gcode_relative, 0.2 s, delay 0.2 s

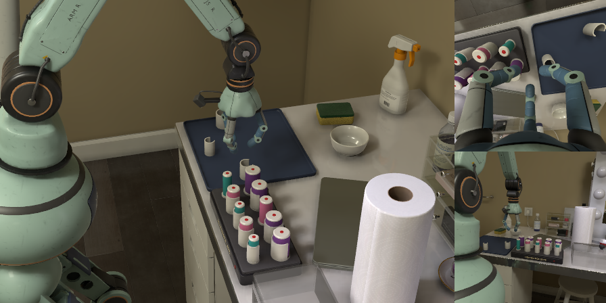R 407 0 148, 0 0 -100, 63 77 -1, 36, tips 0 -27 146, 22 13 146, -22 13 146. Base. Camera 88 -1325 1101, 17 79 -58, 98 -22 0

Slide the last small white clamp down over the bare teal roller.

G91 G1 X-11.5 Y50.3 Z-8.5 A0.3 B0.0 C-6.6 S27.2
M100 (thumb) 0.0 -7.5 3.4
M100 (index) 10.4 5.4 4.3
M100 (middle) -9.8 6.2 4.3
